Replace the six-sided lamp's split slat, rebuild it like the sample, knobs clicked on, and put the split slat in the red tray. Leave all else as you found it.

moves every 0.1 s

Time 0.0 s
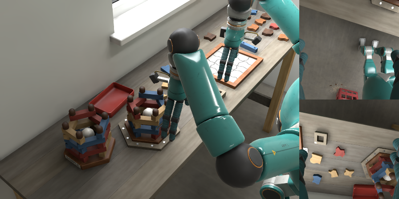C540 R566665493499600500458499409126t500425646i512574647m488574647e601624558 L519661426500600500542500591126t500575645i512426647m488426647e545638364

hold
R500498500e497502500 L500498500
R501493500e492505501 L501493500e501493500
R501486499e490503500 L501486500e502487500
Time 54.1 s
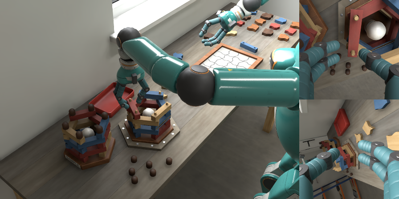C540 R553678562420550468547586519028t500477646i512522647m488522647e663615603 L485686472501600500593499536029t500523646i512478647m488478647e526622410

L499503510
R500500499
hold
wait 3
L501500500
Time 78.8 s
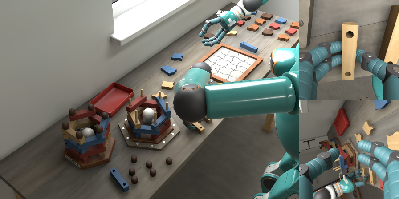C540 R553678562420550468547586519028t500477646i512522647m488522647e663615603 L541724484500600500581500558014t500515644i512484646m488485646e526640415

hold
hold
Lt500482492i500514495m500516494
Lt500494498i500505499m500506499
Lt500501500i500499500m500499500
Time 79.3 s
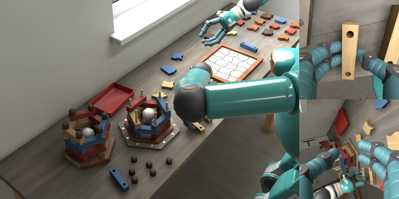C540 R553678562420550468547586519028t500477646i512522647m488522647e663615603 L541724484500600500581500558015t500516644i512484646m488484646e526640415

Lt500502500i500498500m500498500
Lt500503500i500497500m500497500
Li500497500m500497500
Lt500502500m500497500
Lt500501500m500497500
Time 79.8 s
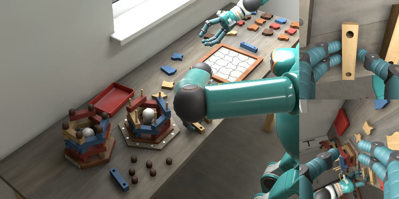C540 R553678562420550468547586519028t500477646i512522647m488522647e663615603 L541725483500600500581500558023t500520645i512480646m488481646e526640414

hold
Lm500499500
L500498500
L500486501t500501500i500499500m500499500
L499470501t500502500i500498500
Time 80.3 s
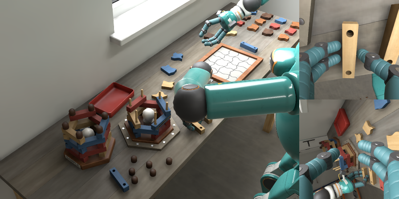C540 R553678562420550468547586519028t500477646i512522647m488522647e663615603 L541722484500600500581500558024t500520645i512480646m488479646e525639414

L495451501500501500500t500503501
L488439501500503500500m500499501
L476438502500506500500
L463444503499509500500m500499500
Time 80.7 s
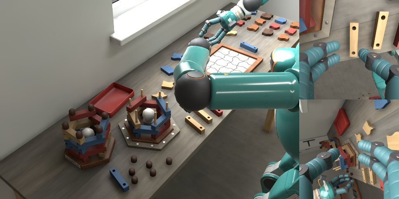C540 R553678562420550468547586519028t500477646i512522647m488522647e663615603 L536698484500600501584500554028t500523645i512478646m488478647e526626410

L451456504499512500500
L445469505499513499500
L455487504500511500500e500495507
L471500502500507500500
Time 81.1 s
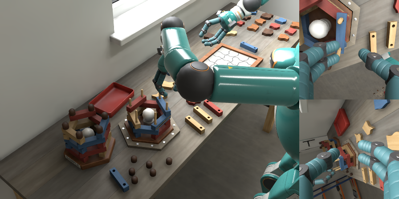C540 R553678562420550468547586519028t500477646i512522647m488522647e663615603 L515685486501600500592499539029t500523645i512478646m488478646e526620411

L487503501500504501500
L496502500
hold
hold
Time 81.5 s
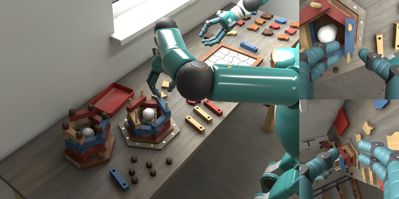C540 R553678562420550468547586519028t500477646i512522647m488522647e663615603 L511685486500600500593500536029t500523645i512478646m488477646e526621412

L501512500
L501525499
L501534499
L500536499t500498500i500502500m500503500
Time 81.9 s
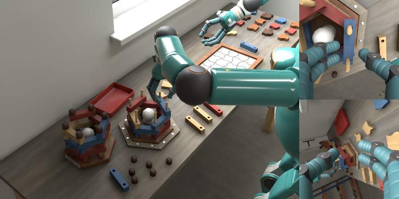C540 R553678562420550468547586519028t500477646i512522647m488522647e663615603 L512694486500600500593500536029t500523645i512478646m488477646e526625412

L500527500t500493498i500504499m500504499
L500515500t500497500i500502500m500502500
Lt500496500i500503500m500504500
L500502500t500497501i500503501
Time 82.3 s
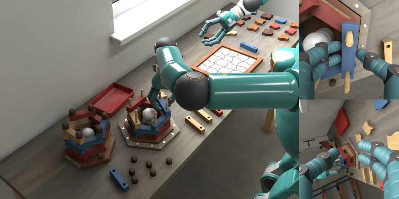C540 R553678562420550468547586519028t500477646i512522647m488522647e663615603 L512702485500600500593500536021t500519645i512481646m488481646e525629413

Li500503501m500504501
Lt500499500i500500501m500501500
Lt500486494i500510496m500510496
L500498500t500476487i500518491m500519491
L500487500t500477488i500518492m500518492
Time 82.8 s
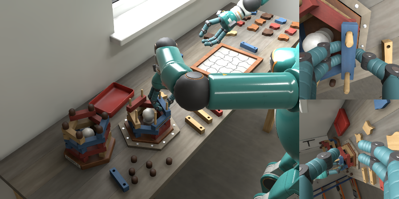C540 R553678562420550468547586519028t500477646i512522647m488522647e663615603 L512702486500600500593500536015t500515645i512483646m488484646e525629413

L500474500t500479490i500517494
L500464500t500479490i500517494m500518493
L501463501500499499500
L507474508500497499500i500517493
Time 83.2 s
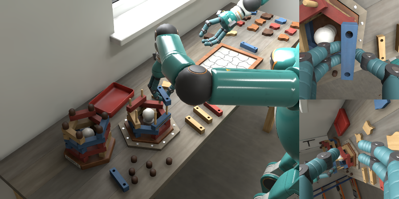C540 R553678562420550468547586519028t500477646i512522647m488522647e663615603 L512689486500600500593500537014t500515644i512483646m488484646e526623412

L515489517499495500500
L526506528499491500500e499500526
L533519536500488500500t500480491m500517494e499506534
L533534536500488500500i500516494e500516536
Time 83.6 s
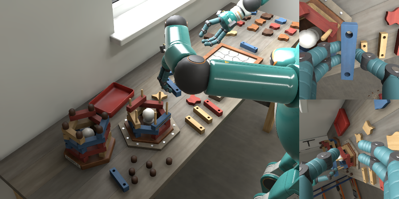C540 R553678562420550468547586519028t500477646i512522647m488522647e663615603 L522690497500600499588500548014t500515644i512483646m488484646e525623422

L528545531501490500500t500481491
L520553521501493500500m500516494
L513557513500496500500t500482492i500515494
L506552506500498500500t500483492i500514494m500515494
